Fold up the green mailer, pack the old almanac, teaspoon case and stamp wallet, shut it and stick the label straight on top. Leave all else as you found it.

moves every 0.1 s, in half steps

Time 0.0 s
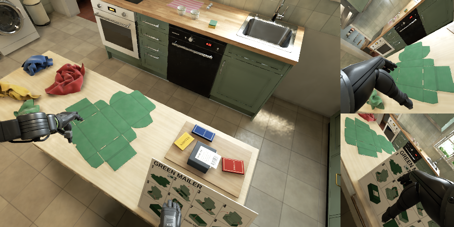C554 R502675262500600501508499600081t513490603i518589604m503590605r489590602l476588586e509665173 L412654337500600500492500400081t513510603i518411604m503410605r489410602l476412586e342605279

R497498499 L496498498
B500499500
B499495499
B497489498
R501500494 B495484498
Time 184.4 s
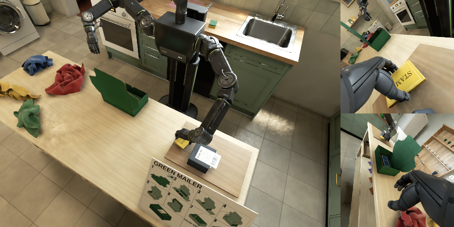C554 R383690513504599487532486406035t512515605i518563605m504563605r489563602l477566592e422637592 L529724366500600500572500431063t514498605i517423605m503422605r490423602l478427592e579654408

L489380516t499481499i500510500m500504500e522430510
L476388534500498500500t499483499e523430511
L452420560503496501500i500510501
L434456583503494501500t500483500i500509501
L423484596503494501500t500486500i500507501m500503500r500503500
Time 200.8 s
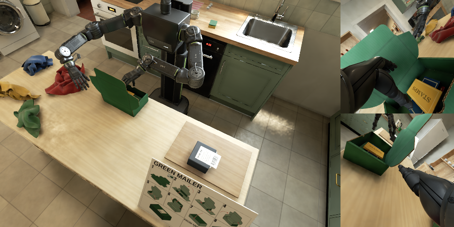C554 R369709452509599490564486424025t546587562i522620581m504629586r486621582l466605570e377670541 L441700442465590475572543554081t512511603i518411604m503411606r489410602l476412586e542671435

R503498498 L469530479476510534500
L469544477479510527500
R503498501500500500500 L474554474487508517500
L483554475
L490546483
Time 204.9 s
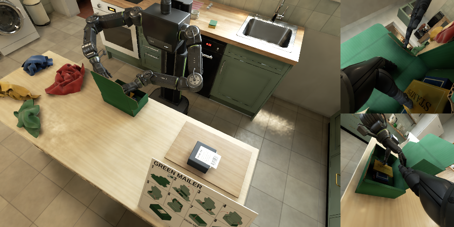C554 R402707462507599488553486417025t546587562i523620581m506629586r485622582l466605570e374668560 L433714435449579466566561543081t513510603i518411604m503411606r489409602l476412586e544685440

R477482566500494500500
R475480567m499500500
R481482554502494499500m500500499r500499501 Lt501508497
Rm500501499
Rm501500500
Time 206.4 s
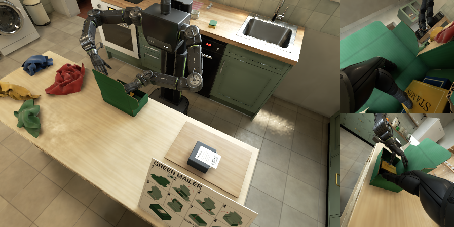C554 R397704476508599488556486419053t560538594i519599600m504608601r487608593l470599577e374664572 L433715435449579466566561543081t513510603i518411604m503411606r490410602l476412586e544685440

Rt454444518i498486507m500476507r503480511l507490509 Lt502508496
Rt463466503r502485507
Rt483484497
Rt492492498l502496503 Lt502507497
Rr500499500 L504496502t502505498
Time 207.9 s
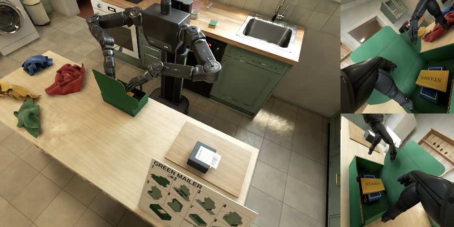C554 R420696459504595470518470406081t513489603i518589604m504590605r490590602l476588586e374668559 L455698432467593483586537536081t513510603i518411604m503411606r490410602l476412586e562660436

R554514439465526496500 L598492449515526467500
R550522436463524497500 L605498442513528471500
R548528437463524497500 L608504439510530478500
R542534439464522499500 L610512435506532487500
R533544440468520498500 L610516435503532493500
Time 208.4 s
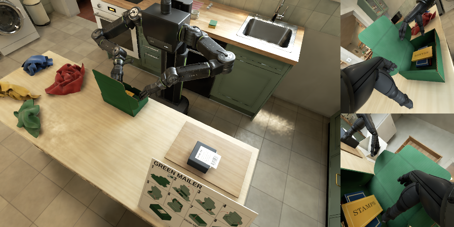C554 R431701444499583445500445417081t513489603i518589604m504590605r490590602l476588586e381686546 L479699420482598496597518517081t513510603i518411604m503411606r490410602l476412586e579649443

R517552447476514499500 L609520433501532494500
R501558460e536550485 L609522433501532494500
R490554473e522528494 L593522422501532494500
R491548485498502501500e515518498 L567520407501530494500
R494538494 L530518392500526496500
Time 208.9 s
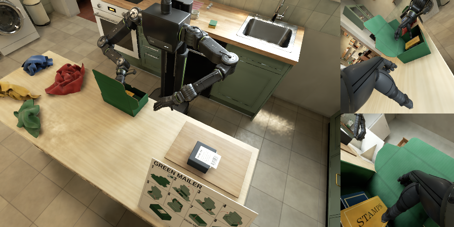C554 R431712436497579438496438421081t513489603i518589604m504590605r490590602l476588586e389697543 L499704402485599501599515494081t513510603i518411604m503411606r490410602l476412586e585654447

R494530499 L493514385499520498500
R497520502 L476508407499512498500
L480502449
L491500482
L498500497497500499500
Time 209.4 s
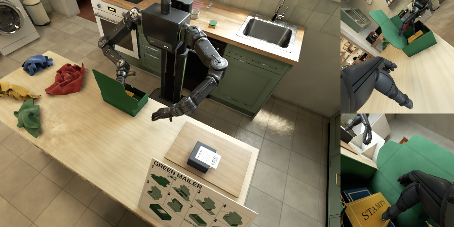C554 R431714436497579439496439421081t513492604i518589604m504590605r490590602l476588586e390698543 L497706387486599502598514486081t513510603i518411604m503411606r490410602l476412586e570656439

R499508498t499497499
hold
Rt500496499
hold
L498498501
Rt500495498 L497498502
hold
L497498502
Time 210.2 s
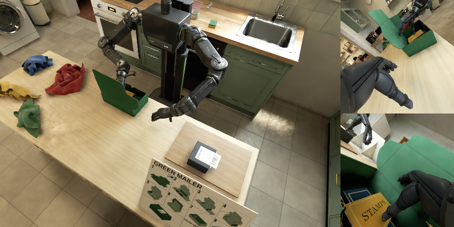C554 R431714436497579439496439421081t513491604i518589604m504590605r490590602l476588586e390698543 L497706387486599502598514486081t513510603i518411604m503411606r490410602l476412586e570656439

Rt500494498
hold
hold
Rt500493498
Lt517489502i501495498m500496499r500499500
Lt540467497i502486493m500485497r499493498l499499499
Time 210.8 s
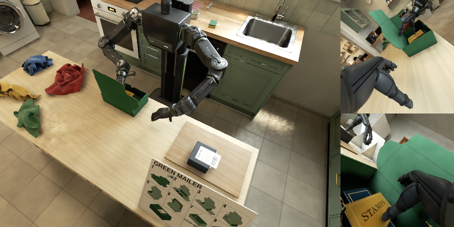C554 R431714436497579439496439421081t513491604i518589604m504590605r490590602l476588586e390698543 L497706387486599502598514486081t516509604i518411604m503410605r490410602l476412586e569656439

Rt500493497 Lt549442482i504474483m500474491r498487495l496495497
Lt530427466i504474481m500468484r497476486l493490492
Lt497431461i503483486m500480488r497481488l492487488
Rt499492497 Li501492492m500489491r498488491l493488487
Lt483479487m500494494r499492492l496493492
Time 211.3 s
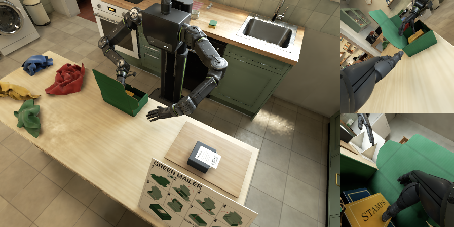C554 R431714436497579439496439421081t513491603i518589604m504590605r490590602l476588586e390698543 L497706387486599502598514486028t556419565i522383585m503376590r486385588l469401577e569656439

Lt491494498i500497496r499493493
L488502503t495498501l499498497
Rt500492497 L449508505500502500500e464500487
L409516512500504500500t499500500e435504479
Rt500491497 L387516518500506500500t500499499e421506478
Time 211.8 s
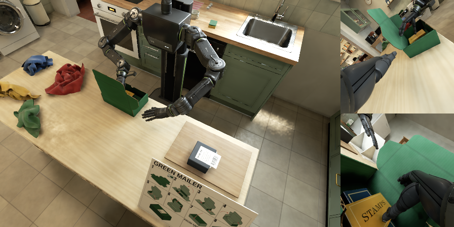C554 R431714436497579439496439421081t512490603i518589604m504590605r490590602l476588586e390698543 L489707388486599502598514485025t546413563i522380581m503371586r485378581l467399575e564656437

L390514523500506500500e423506482
L416506531
L443502537
L474496535
L498496532
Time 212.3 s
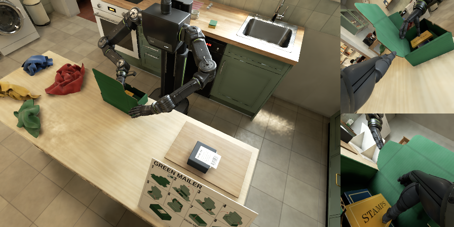C554 R431714436497579439496439421081t510489603i518589604m504590605r490590602l476588586e390698543 L472709394486599503597514482025t547413563i522380581m503371586r485378581l467399574e555657434

Rt502492497 L519496528
Rt503492497 L535498530500498500500
L540498534500496500500
Rt503493497 L537500541500494500500i501500500
Rr499501500 L528500546500494500500
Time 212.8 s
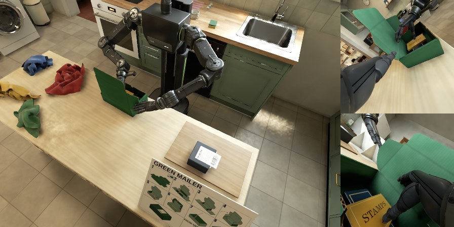C554 R431714436497579439496439421081t511489603i518589604m504590605r490589602l476588586e390698543 L478708401486599502598514485025t547413562i521380581m503371586r485378581l467399574e565656437

Rt504493497 L520502551500494500500i503500500e542488514
L510502555500494500500
Rt505492497r498502500 L501502558502494499500
Rr498503500 L491502557503496501500
L482500555501496502500i505500501
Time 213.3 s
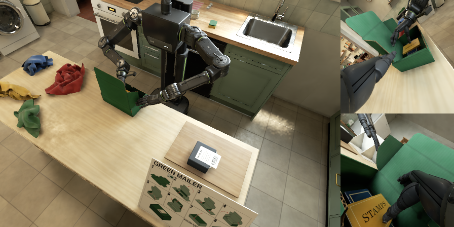C554 R431714436497579438496438421081t511489603i518589604m504590605r490589603l476588586e390698543 L480709412486599501599514491025t547413562i520380581m503371586r485378581l467399574e573653440

Rr498503499 L474498549500496500500i506500500
Rt506493497 L466498544500494500500
L458496538500494500500i499500500m503501500
L453496531500496500500m504501500e463482485
Rt506492497 L449496520m504500499
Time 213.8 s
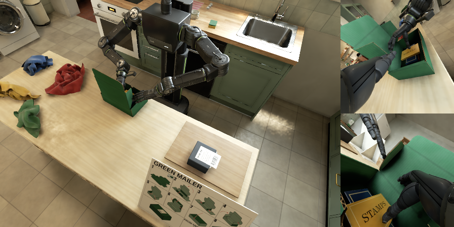C554 R431714436497579439496439421081t512489603i518589604m504590605r489590602l476588586e390698543 L473709421486599501599514496024t547413562i524379581m501374588r485378581l467399574e570651439

Rt506491497 L451496511499500498500i499500500m504497497
Rt506490496 L464498506m504496496
Rr500501500 L488496503
Rr501500500 L520494506
Rr501499500 L546490509m499499499
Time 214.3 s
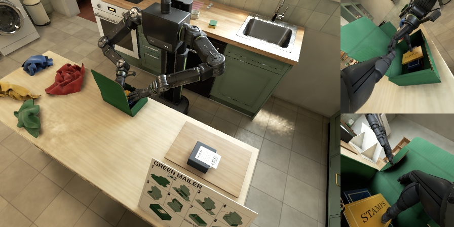C554 R431714436497579439496439421081t513488603i518589604m504590605r489591602l476588586e390698543 L467708423486599501599514496025t547413562i523379581m506371586r485378582l467398574e566649437

L561486512500502500500m498499499
L567482513500504500500m498499499
L569478514500506500500m498499500
L566480511500506500500
Rt505491496 L545486508m499501501
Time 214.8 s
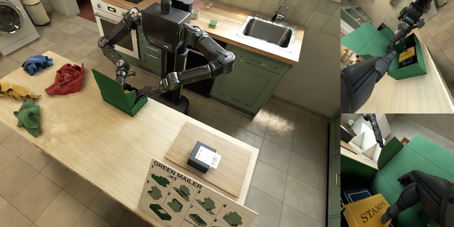C554 R431714436497579439496439421081t513488603i518589604m504590605r489590602l476588586e390698543 L480705425486599500599514494026t547413562i523379581m504370585r485378582l467398573e580650444

L521494504502504499500m500501501
L504498502502502499500
Ll500499498
hold
R499506503t504491496 L499490503500498500500
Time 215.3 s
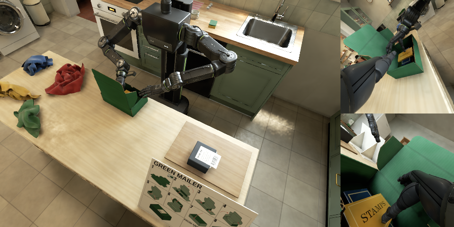C554 R431714436497579439496439421081t513488603i518589604m504590605r490590602l476588586e390698543 L484704426486599501599514492025t547413562i523379581m503371586r485378582l467398574e582650445

R499496506500504500500 L493454511499490503500
R499480510500506500500 L485416521499480503500e507466507
R504454518497506499500t502493497 L477392531499474503500e504456507
R509430530500504500500t498503502 L470386535499472503500e494454501
R508422544504498500500t497508504 L458390535500472504500e478448495
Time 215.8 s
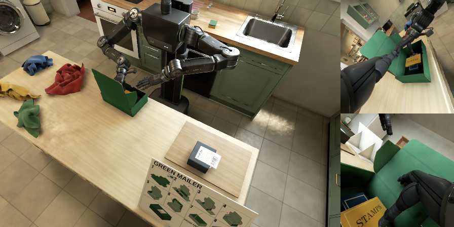C554 R431708438495579439494439421081t516481600i518589604m504590605r489590602l476588586e388696543 L480687430484599498599516506025t547413562i523379581m503371586r485378582l467399574e583643446

R503426555514492501500 L444398535500470504500
R488448561524486501500t498505502 L428412535501470502500
R475468562533482501500 L413424535500468500500
R466482563538480500500 L404432531500470500500
R461486562538478500500 L399440520498472501500
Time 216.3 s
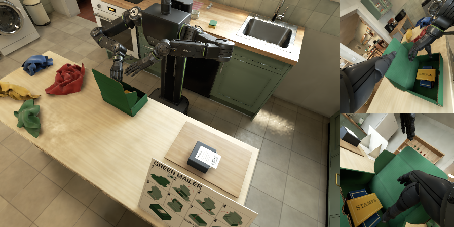C554 R429698450499588452501452412081t513489603i518589604m504590605r489590602l476588586e379682549 L466669436484599495595516527025t547413562i523379581m503371586r485378582l467399574e568629442

R453486564536476501500 L399462492499478503500e394452488
R443482563533472501500 L402482459499486503500e399474489
R427478564527468502500 L407500433e406496488
R410474560519464500500 L420508427
R397472554512462500500 L449508447
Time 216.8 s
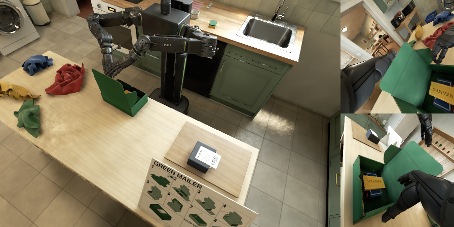C554 R417695464504597475521475406081t513489603i518589604m504590605r489590602l476588586e373665564 L444662429485599494591516539025t547413562i523379581m503371586r485378582l467399574e546623439

R391474544506462499500
R389482521501464502500
R386494495495468503500
R390508466490474504500
R393518448490478504500
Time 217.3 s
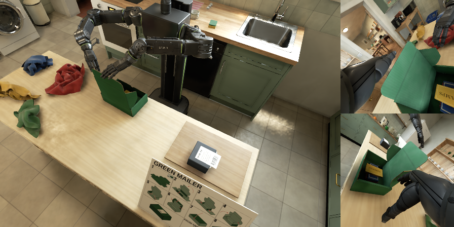C554 R392691469509597479547477415081t513489603i518589604m504590605r489590602l476588586e373663570 L439663424484598493591517539025t547413562i523379581m503371586r485378582l467399574e543624438

R398524441489480505500
R409522443490482506500
R441514461491488505500
hold
hold
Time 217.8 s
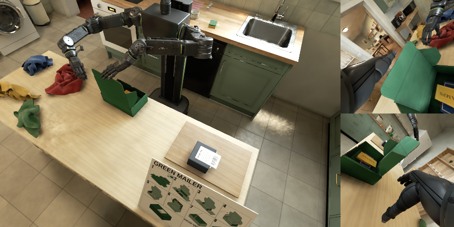C554 R372696457511596473559472424081t513489603i518589604m504590605r489590602l476588586e374668556 L439663424484598493591517539025t547413562i523379581m503371586r485378582l467399574e543624438

R501498502
hold
hold
hold
L504500500
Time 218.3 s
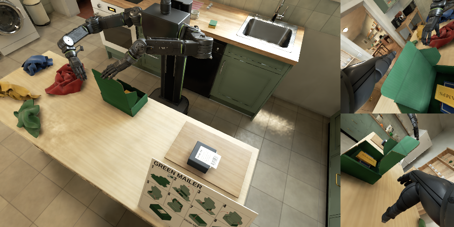C554 R372696457510596473559472424081t513489603i518589604m504590605r489590602l476588586e374668556 L439663424484598493591517539025t547413562i523379581m503371586r485378582l467399574e543624438

hold
L506498501
hold
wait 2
Rt501500500
Rt517511502i501505498m500503499
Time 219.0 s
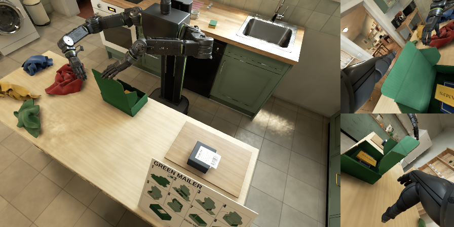C554 R372696457510596473559473424081t513490603i518589604m504590605r489590602l476588586e374668556 L440663424484598493591517539025t547413562i523379581m503371586r485378582l467399574e543624438

Rt542535496i502514493m500514497r499507498l499502499
Rt549560481i504526483m500526491r498512495l496507495
Rt529575465i504526481m500529487r497525486l493511490 L503500501
Rt498566463i503517486m500524484r497520487l492512489
Ri501507493m500512490
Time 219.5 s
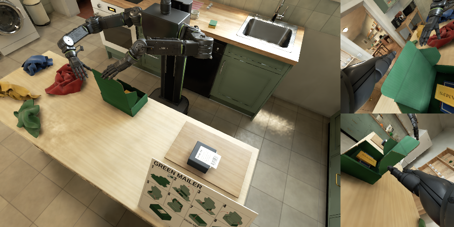C554 R372696457510596473559473424033t561575568i522618585m504624590r486615589l470598578e374668556 L440663424484598493591517539025t547413562i523379581m503371586r485378582l467399574e543625438

Rt484518491i500502497m500507493r499507493l496505494
Rt491506498i500502497r499506494
Rt494503499l499502497 L504502502
Rt496502499 L504516502
L508532505500498500500
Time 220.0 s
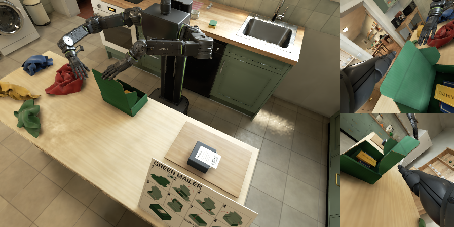C554 R372696457510596473559472424024t547587563i522618584m503629586r485621582l467600576e374668556 L440664424484598493591517539025t547413562i523379581m503371586r485378582l467399574e544625438

L511538510
L517536520
L522522531
L528512542e518494503
L530506545i500501501
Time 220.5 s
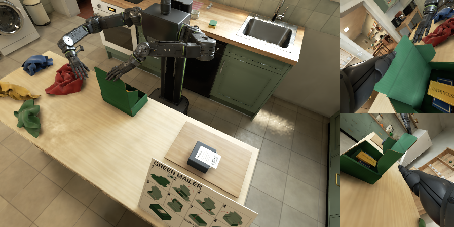C554 R372696457510596473559472424024t546587563i522618584m503629586r485621582l467600575e374668556 L443670429483598493590518540026t547413562i522377579m503371586r485378582l467399574e547627438

L531506547i500502503
L531508547
L531510547500500500500
L528516546499500503500
L527522544499500506500i501503503
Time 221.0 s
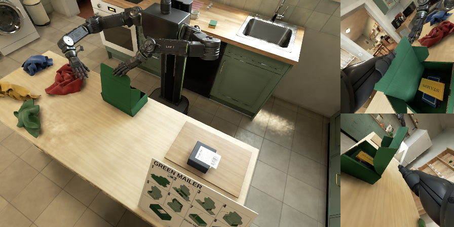C554 R372696457510596473559472424024t546587563i522618584m503629586r485621582l467601575e374668555 L450673440481598492589520540026t547413562i522377579m503371586r485378582l467399574e552626439

L526526543497500507500i501503503
L527526540497502507500i501504504
Rl499502497 L522528536497502507500i501505505e512518497
L519530531497500507500e511518495
L517532527498500508500i501504503
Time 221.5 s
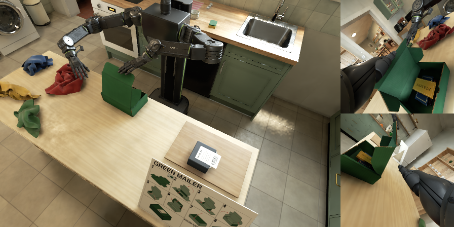C554 R372696457510596473559472424024t546587563i522619584m503629586r485621582l467601574e374668555 L454678448474596489588528539025t547413562i522379582m503371586r485378582l467399574e557630438

L515532524495500508500i501504503
L514532522497500507500i501503501
L513532520497500507500i501502500
L513534518i501502500
L512534516499502503500i501503501
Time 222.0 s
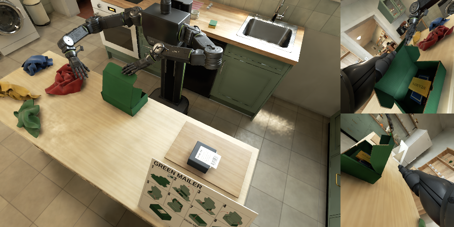C554 R372696457510596473559473424024t546587563i522619584m503629586r485621582l467601574e374668555 L456684452468594486586534538026t547413562i523377577m503371586r485378582l467398573e558637437

L511536514i501504504
L510536513i501505506
L508538509l500499498
L503538505i501505506r500501501l499499498
L500538500i500504506l499499497e488518496
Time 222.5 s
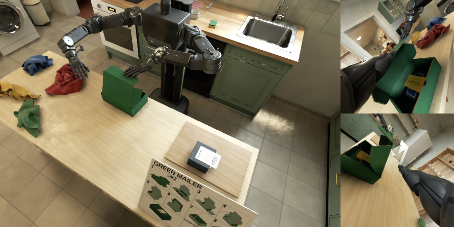C554 R372696457510596473559473424024t546587563i522619583m503629586r485621582l467602574e374668555 L457692454467594486586535538026t547413562i523380580m503369583r485377580l466398573e558643436

L497536495i500504505
L495536489i500501502m501503504r501503503l500499497
L492534484i500502502r501503504l500499497
Rl500502498 L490530480i500499500m502505506r501503504l500499497
L486526478i499498499m501506506l500500499
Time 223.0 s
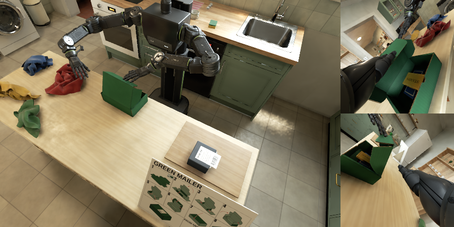C554 R372696457510596473559473424025t546587563i522619583m503629586r485621582l467602573e374668555 L456698451467593485585536537025t547413562i523381583m505369583r486375577l467398573e557647435

Ri500502497l500502498 L486522478i499498498m501506506r500505506
Rl500502498 L486520478
L486516478i500498498m499504504r499506507l500500499
L487514480i501498497m499504504r499506507
Ri501502498 L493510485m498503503r499506507l500500499
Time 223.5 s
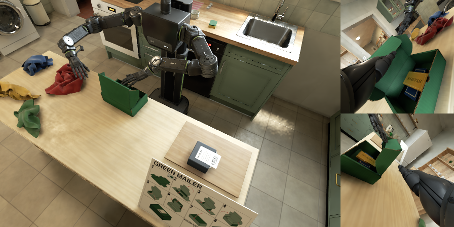C554 R372696457510596473559473424025t546587563i522619583m503629586r485621582l467604571e374668555 L452701446468594486586535537023t547413562i522380583m505375589r486378581l467400575e555649434

L502504496i500499498r498506506l499497496
L518496515503504493500m499500500
Ri500502498 L537490526503510489500m500497497e523470507
L555484520505520485500m500496497e547454516
L566480509504528483500m500497497r500498498e567444525
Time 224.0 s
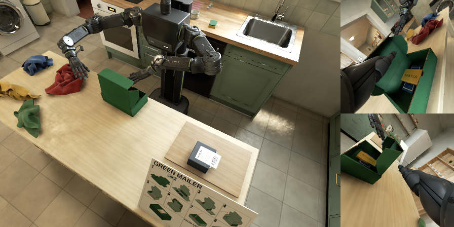C554 R372696457510596473559472424026t546587563i523621581m503629586r485621582l467604571e374668555 L459700449473596490591529531024t547413562i522381584m503372587r484383587l467399574e559645436

Re499494498 L574478490506536482500m500498498r501496496e575434534
L578478473504540483500r501496496e579440541
L584476453504536488500e585460546
L592474439502532492500e593504548
L597474429502526496500e599544550
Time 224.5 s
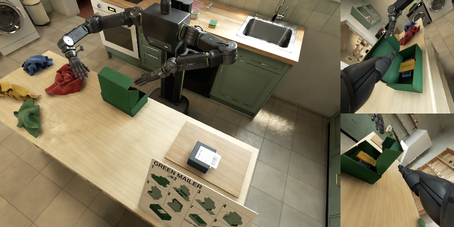C554 R372696457510596473559472424026t546587563i522621581m503629586r485621582l467604571e374667556 L478695441481598498598519506024t547413562i522381584m503371586r485379582l466398574e579636445

L600478422501524497500e585560546
L592482413500524500500
L572488404498522501500
L528496393494518506500
L486504386492512510500
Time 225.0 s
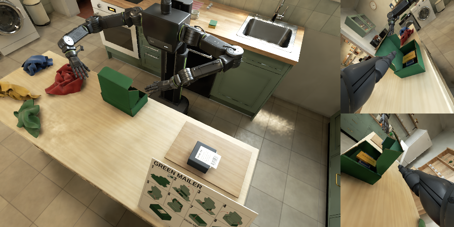C554 R372696457510596473559473424026t546587563i522621581m503629586r485621582l467604571e374667556 L493693421479598500597520489024t547413562i522381584m503371586r485379582l466398574e590646451

L453510386488508512500
L440514387488508512500e411508442
L435514390487506513500e406512447
L437512400488506515500e405518453
L457508435e435520470
